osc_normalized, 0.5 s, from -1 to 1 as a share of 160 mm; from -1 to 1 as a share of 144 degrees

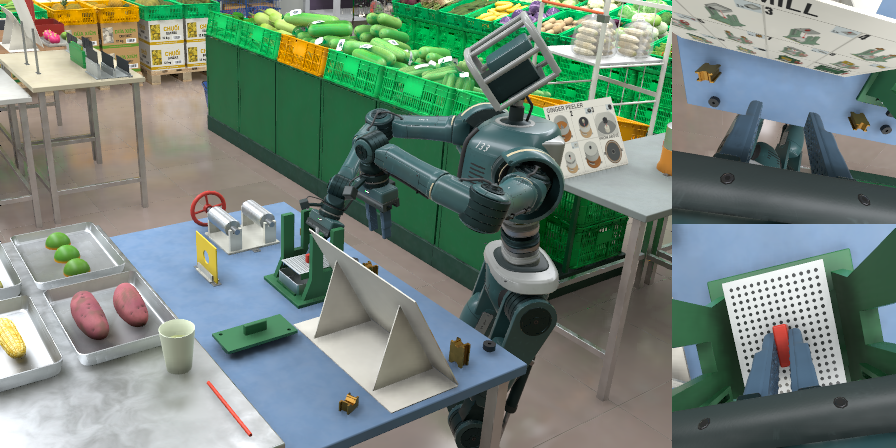R 546 -33 945, 36 22 -91, 52 -85 1, 11. L 394 264 1161, -14 -9 -99, 52 -86 0, 42. Base. Camera 575 1844 1861, -5 -92 -40, -100 4 3

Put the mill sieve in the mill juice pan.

[-0.001, 0.001, -0.251, -0.004, 0.001, -0.003, 0.99, 0.000, 0.000, 0.000, 0.000, 0.000, 0.000, 0.24, 0.000, 0.000, 0.000]
